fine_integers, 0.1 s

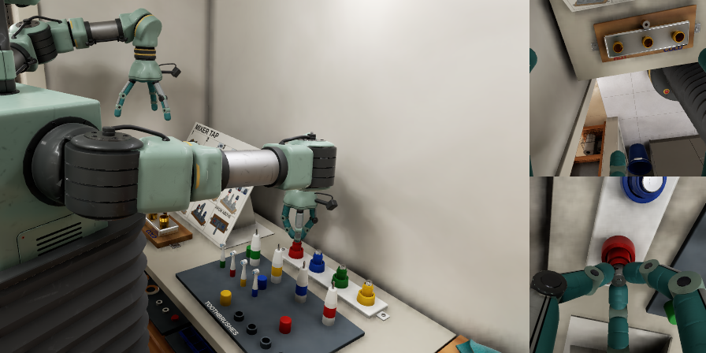R 630 -230 73, 0 -2 -100, -83 56 -1, 9, tips 0 -12 145, 11 7 145, -10 6 145. L 576 272 338, 0 0 -100, 0 -100 0, 142, tips 0 82 147, 71 -41 147, -71 -41 147. Base. Camera -285 -644 593, 81 47 -34, 52 -85 7
62995,-23004,7255,14758,-27621,202,869,0,-1201,14533,1148,719,14516,-964,623,14505,57620,27176,33770,31407,3,-32,14210,0,8199,14658,7108,-4105,14653,-7109,-4104,14653,0,0,0

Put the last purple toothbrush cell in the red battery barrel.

62940,-23013,7009,14757,-27628,205,0,0,-367,14097,-32,97,13826,133,8,13879,57597,27175,33784,31403,3,-41,14210,0,8202,14656,7109,-4105,14652,-7109,-4104,14653,17,15,3
